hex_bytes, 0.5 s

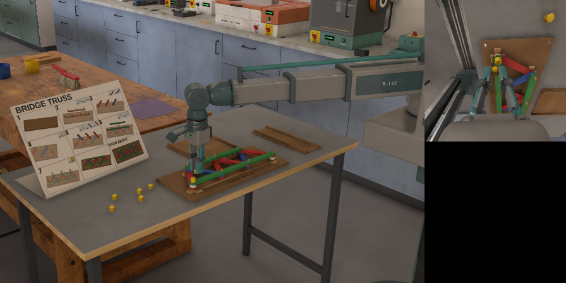R -41 694 1472, -1 100 0, -65 0 76, 15. Base. Camera 790, 0 38 92, 100 -1 0

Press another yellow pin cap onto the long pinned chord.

3F8850884800800800FFE800800800
